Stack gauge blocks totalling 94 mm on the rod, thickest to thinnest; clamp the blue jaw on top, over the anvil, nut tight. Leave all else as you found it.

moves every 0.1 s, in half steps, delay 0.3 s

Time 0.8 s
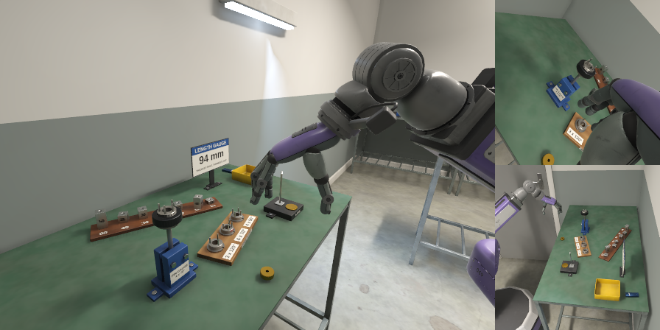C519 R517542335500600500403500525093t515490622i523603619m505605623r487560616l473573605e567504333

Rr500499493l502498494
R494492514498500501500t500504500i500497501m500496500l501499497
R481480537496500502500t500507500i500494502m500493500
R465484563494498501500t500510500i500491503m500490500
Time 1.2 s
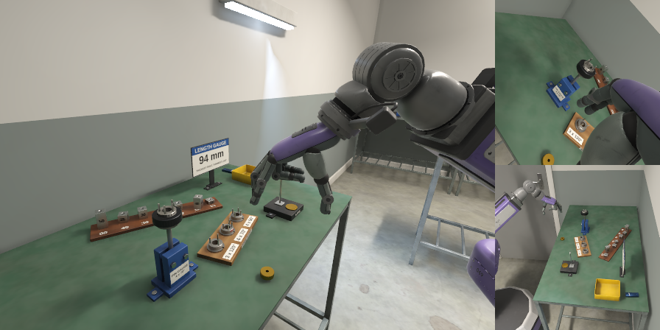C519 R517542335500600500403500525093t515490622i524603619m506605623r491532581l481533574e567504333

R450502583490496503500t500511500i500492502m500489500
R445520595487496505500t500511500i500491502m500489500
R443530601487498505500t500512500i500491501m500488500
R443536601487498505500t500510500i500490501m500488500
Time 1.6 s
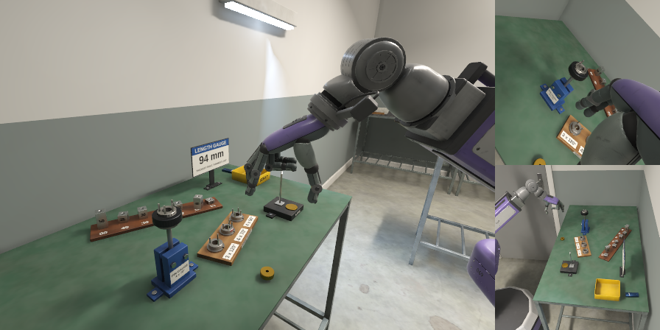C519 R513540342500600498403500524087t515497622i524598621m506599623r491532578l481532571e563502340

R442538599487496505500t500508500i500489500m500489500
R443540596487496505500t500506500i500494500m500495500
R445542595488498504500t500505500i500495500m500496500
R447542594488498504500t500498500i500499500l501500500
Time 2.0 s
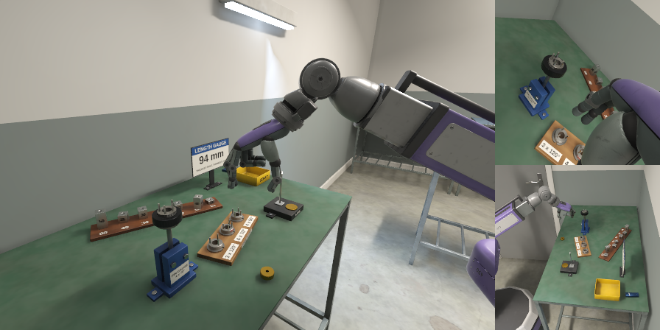C519 R501545361498599488402500522060t515510622i524586623m506584623r491532578l481532571e552506360

R445544595487496505500t500504499i499493500m500493499r500499498l501500498
R444544593487496505500t500497500i500498500m500499500r500500499l501500500
R444544593487498505500t500502500
R448546592487498502500t500503500i500498500m501500500
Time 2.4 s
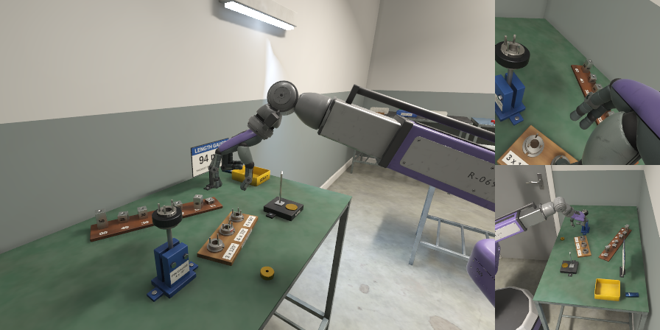C519 R488554381496598478402501519047t515516622i524579623m506578623r491532578l481532571e541513381

R448548592487498502500t501514497i499493499m500494498r500499496l501500498
R447548590488496504500t500502500i500501500m500501500r500499500l500500501
R448550587488496504500i500503500
R458548575490498503500r500500501
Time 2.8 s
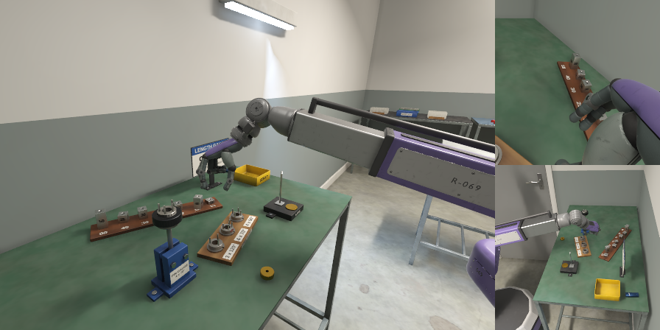C519 R475565402495594467401501516043t515517622i524576623m506576623r491532578l482532570e526525409

R470542556492500502500
R482528531496500502500
R495512512
hold
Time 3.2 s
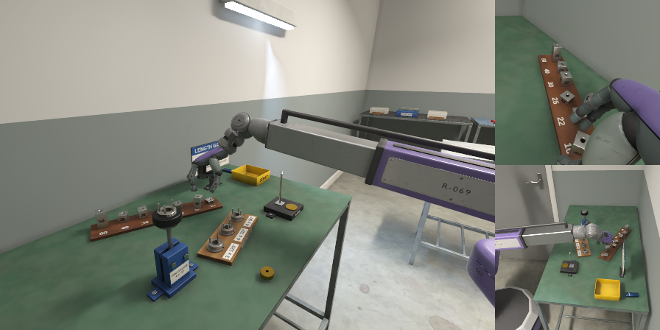C519 R465576419495591459401501513043t515519622i524577623m506577623r491531578l481532571e516535427

hold
hold
hold
R502496499
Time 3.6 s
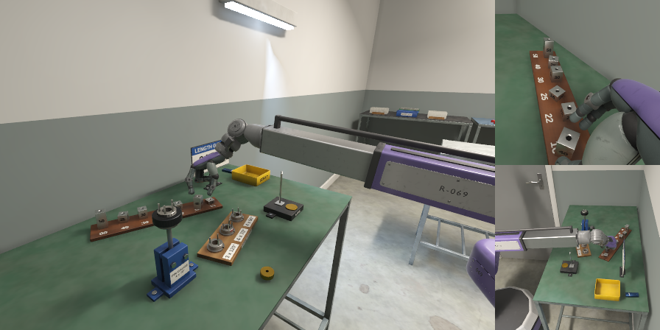C519 R463579421495591458401500513043t515518622i523577623m506577623r491531578l481532571e515537428

R502494499
hold
hold
hold
R494494496
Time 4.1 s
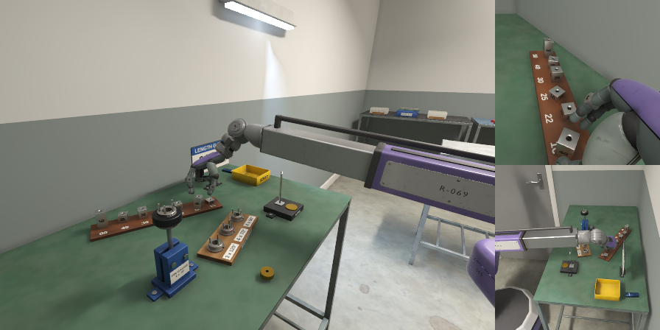C519 R463578421494591458401500513043t515518622i523577623m506577623r491531578l481532571e515536428

R488492495
R491494496
R496496497
hold
hold
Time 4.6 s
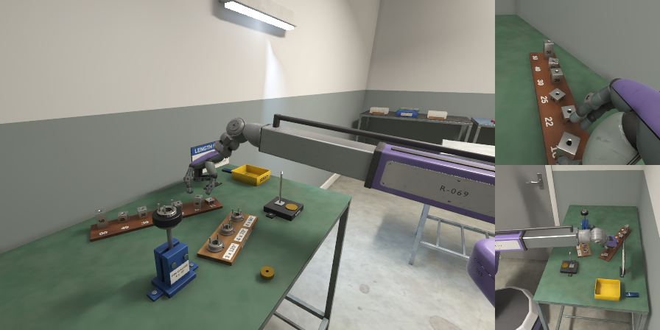C519 R461578421494591458401500513043t515518622i523577623m506577623r491531578l481532571e513536428

R502512499t500503500i500498500m500498500
R502528499t500507500i500495500m500495500
R502532499t500510500i500492500m500492500
R503524501500498500500t500511500i500490500m500490500
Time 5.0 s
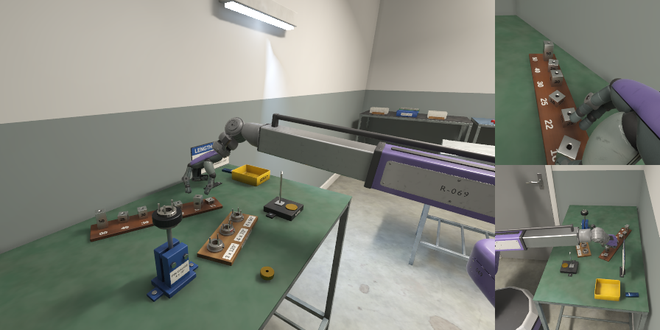C519 R461577420494591458401500513043t515518622i523577623m506577623r491531578l481532571e513536427

R503512501t500510500i500489500m500489500
Rt500504499i500498500m500497500l501500500
R502498499t501510496i499497499m500496498r500499497l501500497
Rt502518492i499494498m500493496r500499496l502499496
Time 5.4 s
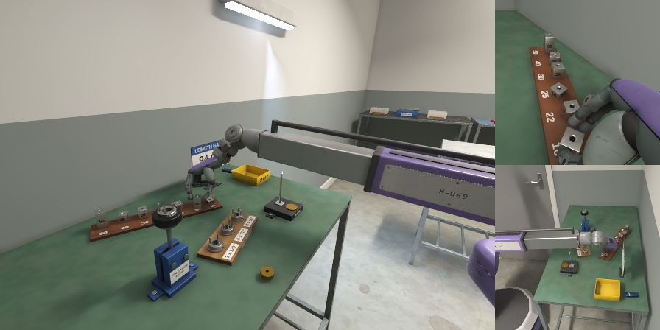C519 R461584420495591458401500513024t515529622i524568623m506568623r491531578l481532571e513541428

Rt502518493i499492498m500492496r500499496
Rt501519493i499489497m499489496r500499496l502500496
Rt501517494i499488497m499488496r500499496l502500496
Rr500499496
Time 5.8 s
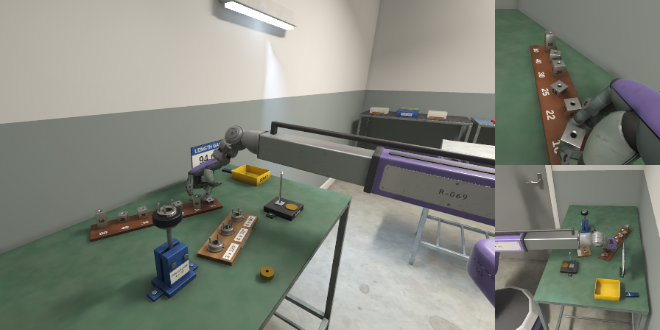C519 R461584420495591458401500513019t516532621i523567623m506566623r492530576l482531567e513541428

Rt502518493m500489496r500499496l501499496
hold
R504492500t502519493i499490498m500490496r500499496l500499496
R513472500500504500500r500499496
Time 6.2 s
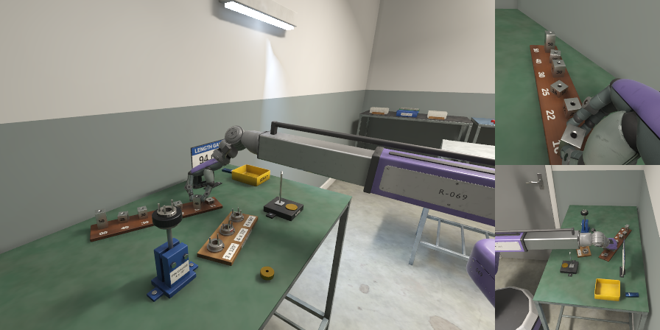C519 R461584420495591458401500513019t515531621i524565623m506565622r492529572l484531563e513541428

R528450502500506500500
R553436502500512500500r500500496l500501499
R573432503500518500500
R587436503498520501500
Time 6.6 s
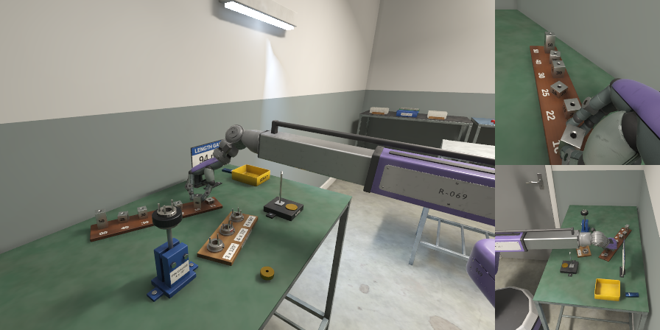C519 R462582420494591458401500514019t515531621i524565623m507565622r492528569l484530559e514540427

R591442503500520500500
R594448504500520500500r500501497l501500500
R598452504500520500500
R598454504500520500500
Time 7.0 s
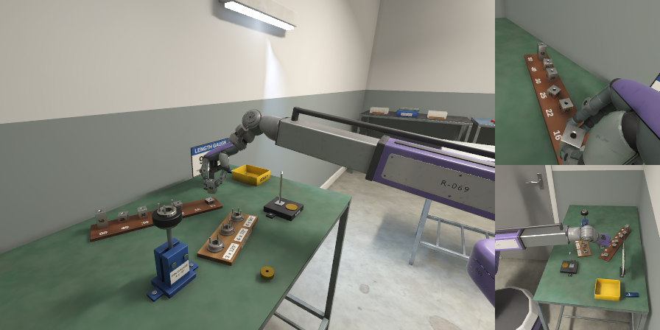C519 R477568421489591459404500526019t515531621i524565623m507565622r492528566l483531557e534527423

R600456503500520500500
R600458503499520498500
R601460505499520498500
R598464504499518498500
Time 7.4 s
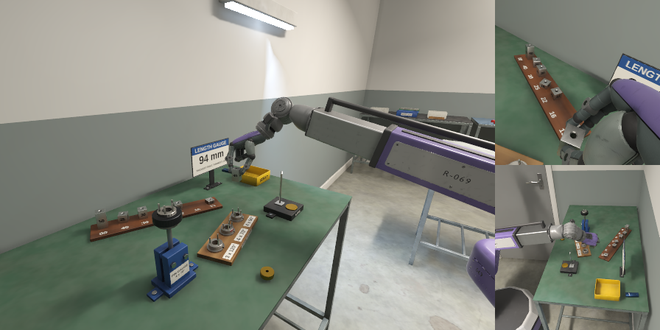C519 R495559422483591461408499539019t515531621i524565623m507565622r492529565l483531557e550521419

R593468502500518500500
R578482503500514500500
R555498503499508498500
R530506503
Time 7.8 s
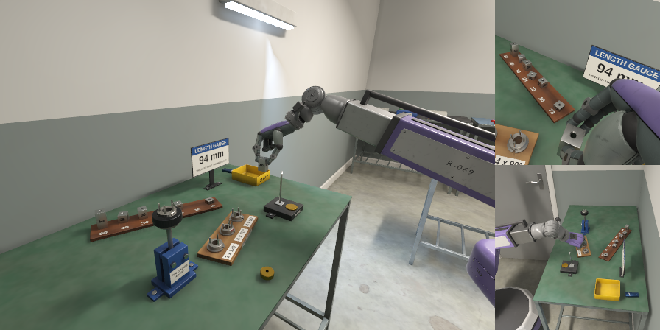C519 R518551423477590464415500553019t515531621i524565623m507565622r492529564l483531557e574514412

R512510501
hold
hold
R500498500
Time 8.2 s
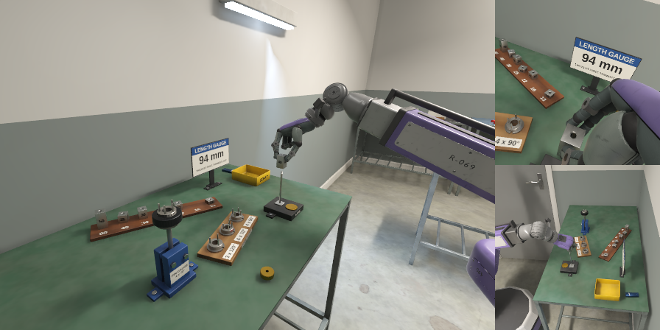C519 R527550424475590465419500558019t515531621i524565623m507565622r492529564l483531557e581515411

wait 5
R500498500
hold
hold
hold
R502500499
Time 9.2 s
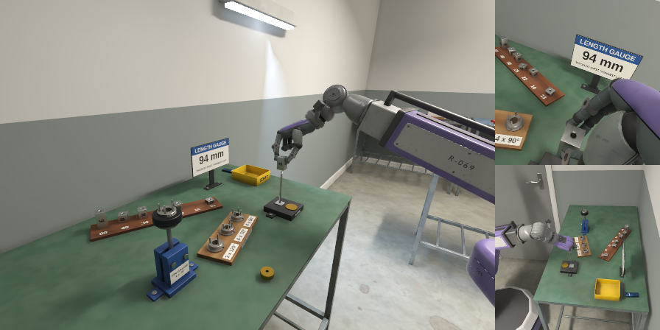C519 R527551424476591465418500558019t515531621i524565623m507565622r492529564l483531557e581515411

R502504499501500502500
R502508499
R503510501t503519493i498490497
R503510501
R502510499
R502510499
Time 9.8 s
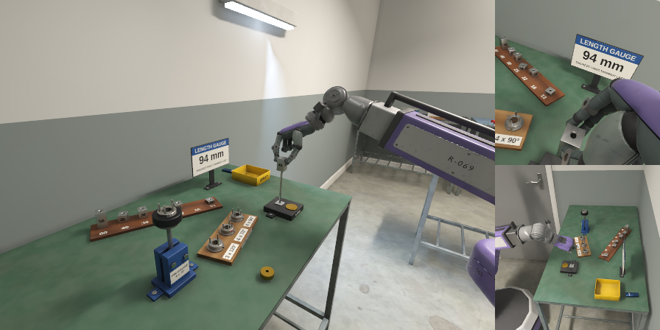C519 R527553424475590465418500558019t515531621i524565623m507565622r492529564l483531557e581517410

R502510499
R502506499
R500502500
hold
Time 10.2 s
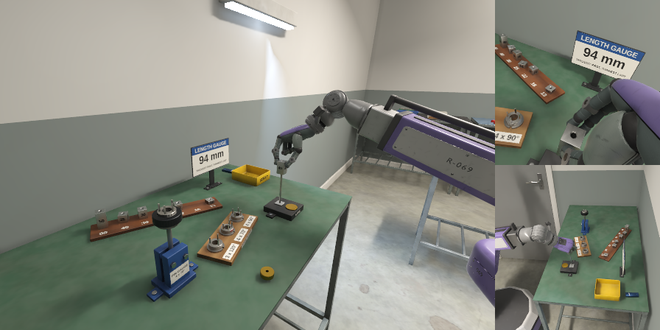C519 R527555423475590465418500558019t516531621i523565623m507565622r492529564l483531557e581519410

hold
hold
R503534501
R503570501
R502584499
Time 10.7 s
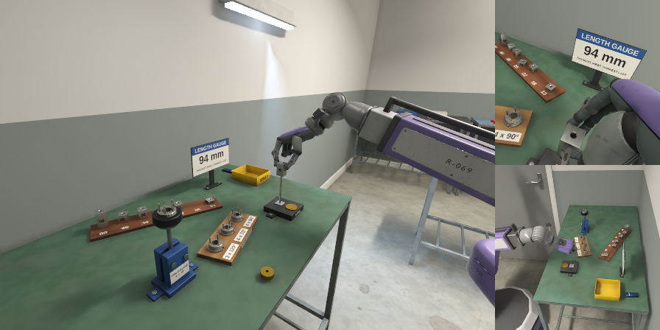C519 R527556424475591465418500558019t516531621i523565623m507565622r492529564l483531557e581520410

R500578500
R500568500
R502558499
R502536499
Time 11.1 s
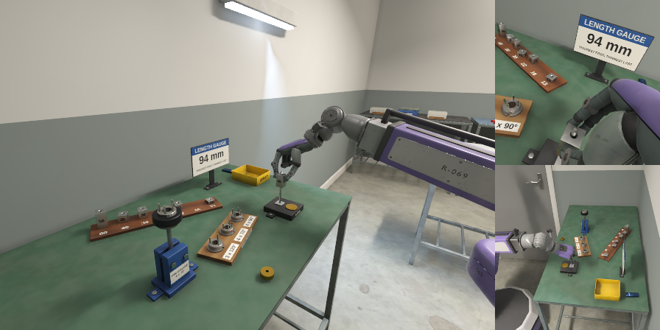C519 R527570424475590465418500558019t516531621i523565623m507565622r492529564l483531557e582533410

R502516499
hold
hold
R501500502
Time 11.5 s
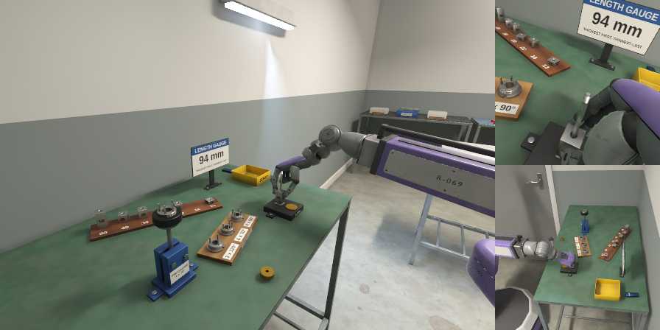C519 R527580423475590465418500558019t516531622i523565622m507565622r492529564l483531557e582539410

hold
R500500500t501514495i499492498m499493497
Rt500505499i500497500m500498500r500500499
R500498500t500499500i500501500m500501500r501500500l501500500
Rr499500500l499500500
R500494500i500501500m500501500r499500500l499500500
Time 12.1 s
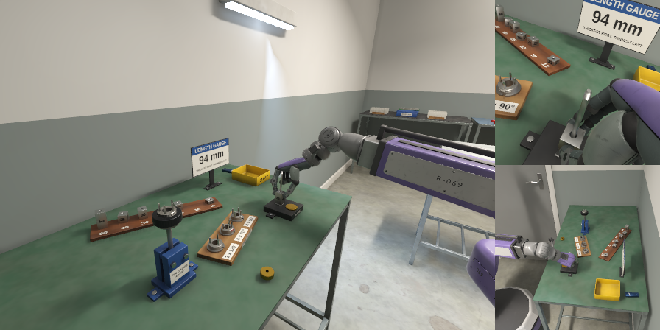C519 R527581424475590466418500558019t517531622i523565622m506565622r492529564l483531557e582540410

R502474499t500500499i500501500m500501500r499500500l500500501
R502456499t500498500i500503500m500503500l501500500
R502466499t499492500i500507500m500507500r500500503l501500502
R500486500t499489500i500510500m500509500r500501507l500500508
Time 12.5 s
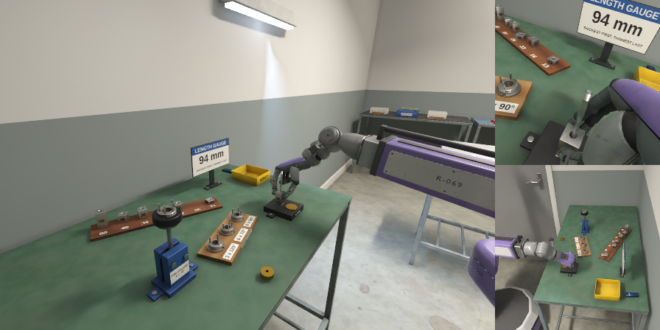C519 R527581424475591465418500558022t516529622i524567623m507566622r492529565l483531556e582539410

Rt499491500r500501506l500500506
Ri500504500m500504500l499501509
Rm500502500r500501503
R502494499r499501503l500501504
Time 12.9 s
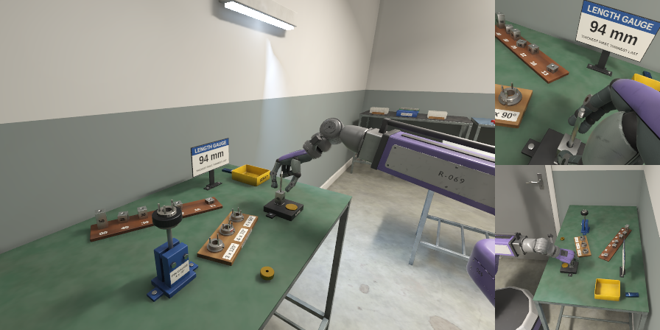C519 R527574423475591466418500558035t516523622i524573623m507573623r492529568l483530559e582535410

R502484499r499501503l500501502e500486500
R501474502r499501503l500501502e500474500
R501464502r500501503l500501502e501466502
R500458500l500501502e501462502
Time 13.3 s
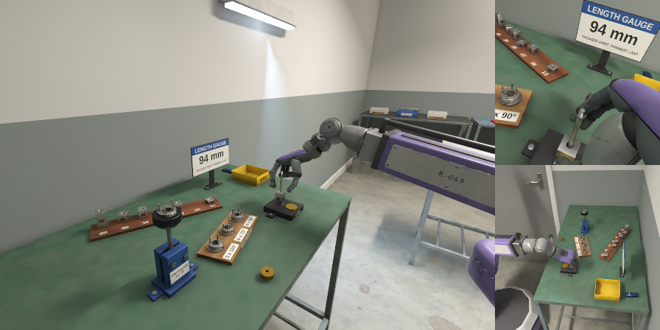C519 R527574423475591466418500558044t515518622i524577623m507577623r492530574l482531567e582534410

R502462499e499464498
R502460499l501500502e502460499
R500456500e501456502
R500452500e501454502
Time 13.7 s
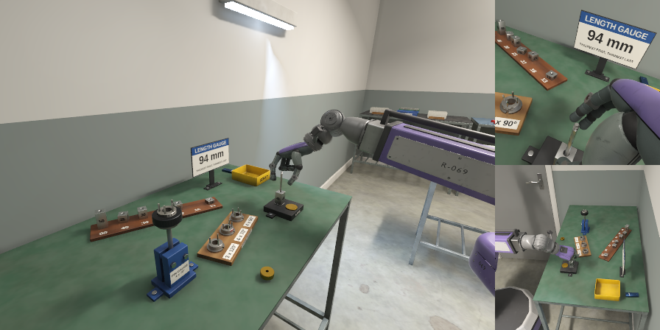C519 R527566424475591466418500558044t515518622i524577623m507577623r491531578l482532569e582526410

R500460500l500500501e499460498
R502460499e500462500
R502460499e500462500
R502462499e502462499
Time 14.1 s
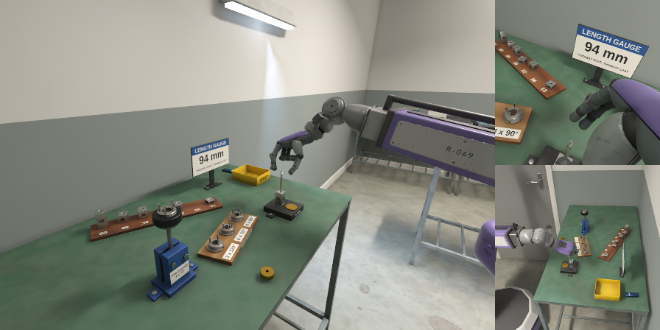C519 R527558424475590465418500558044t515518622i524577623m507577623r491532578l482532570e582519410

R500460500e500460500
R500454500e501456502
R500460500e503460501
R502462499e501464502
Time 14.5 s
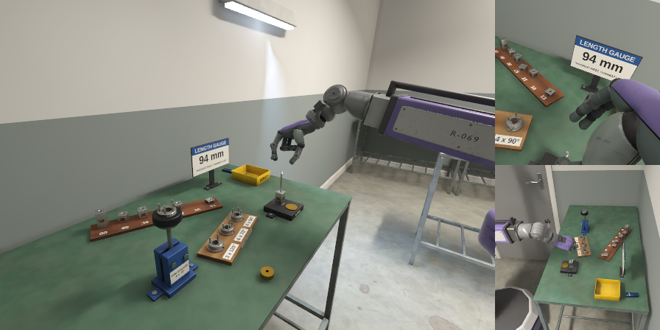C519 R527550424475591466418500558044t515518622i524577623m507577623r491532578l482532570e582511410

R502458499e500460500
R503458501e501460502
R501460502e500460500
R500462500e500462500
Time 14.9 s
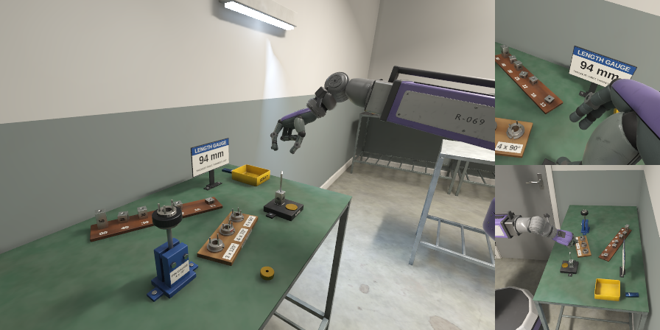C519 R527541423475590465418500558044t515518622i524577623m507577623r491532578l482532570e582500410

R500458500e499458498
R502458499e501458497
R502456499e500458500
R502456499e500458500
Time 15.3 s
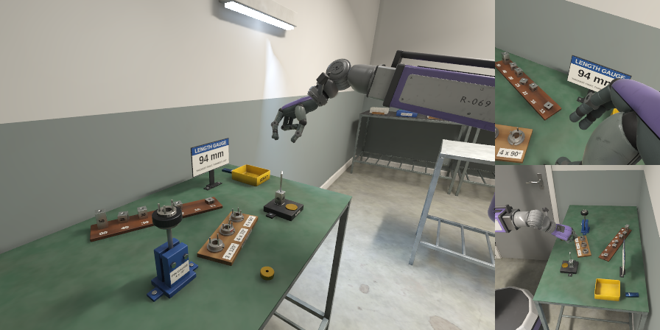C519 R527532424475591465418500558044t515518622i524577623m507577623r491532578l482532570e582492410

R500458500e500458500
R500462500e500462500
R500468500e501468502
R502478499e502478499
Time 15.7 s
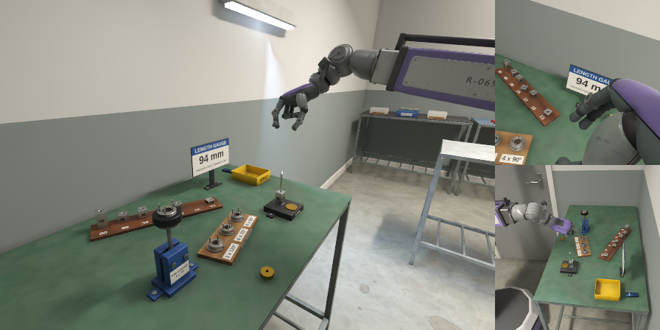C519 R527523424475591466418500558044t515518622i524577623m507577623r491532578l482532570e582483410

Re500490500
hold
hold
hold
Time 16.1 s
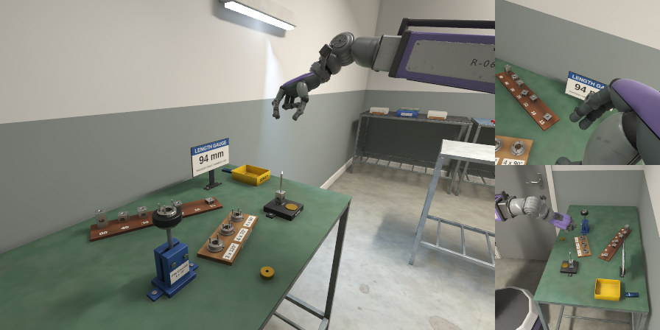C519 R527518423475590465418500558044t515518622i524577623m507577623r491532578l482532570e582478410

hold
hold
B507501500
B519502500
B533503500
